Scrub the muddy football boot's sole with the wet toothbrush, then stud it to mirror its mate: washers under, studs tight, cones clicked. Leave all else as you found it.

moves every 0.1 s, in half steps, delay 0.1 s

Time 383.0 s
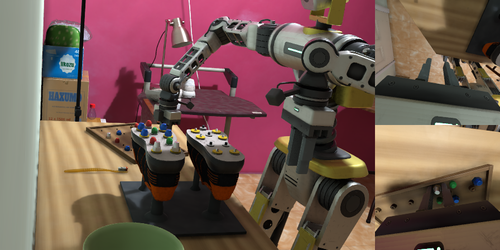C517 R494643651500600500557500418022e536540685 L561582457500600500474500597030e630542444

hold
R500500500500500500495
hold
R500494500501500498495
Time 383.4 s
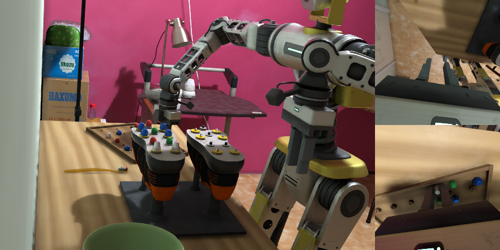C517 R494643651500600500557500418016e536540685 L561582457500600500474500597030e630542444

R500470500
R501444494500494500500
R508428471500466500500
R515422445500438500500
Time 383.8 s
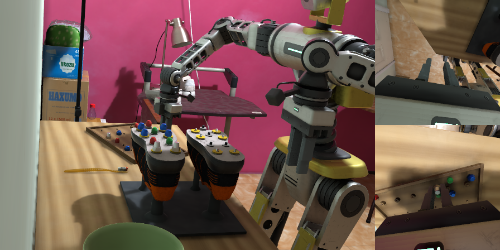C517 R494634650500600500561500421016e540540687 L561582457500600500474500597030e630542444

R517428425500426500500
R521440411501422498500
R523446406501422498500
R523444406500422500500
